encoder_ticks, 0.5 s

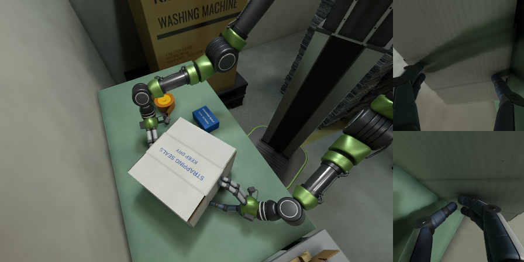R joints 25 33 52 20 -82 -85, 685 -329 889, 47 73 -50, 27 42 87, 3, tips 0 -11 146, 12 7 146, -12 11 147. L joints -5 18 52 67 -45 -114, 647 -26 895, 35 -93 12, 39 3 -92, 126, tips 0 72 145, 12 -71 146, -12 -71 147. Torso joints 690. Base. Camera 793 55 1553, -36 -41 -84, -69 72 -5
2332,2419,2635,2276,1117,1083,3,0,-11,146,12,7,146,-12,11,147,1991,2253,2641,2813,1541,748,126,0,72,145,12,-71,146,-12,-71,147,690,0,0,2048

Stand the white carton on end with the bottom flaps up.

2331,2396,2738,2273,1041,1111,8,0,-12,145,12,18,149,-12,11,147,1989,2221,2785,2668,1418,1018,125,0,72,146,12,-71,147,-12,-71,147,690,0,0,2048
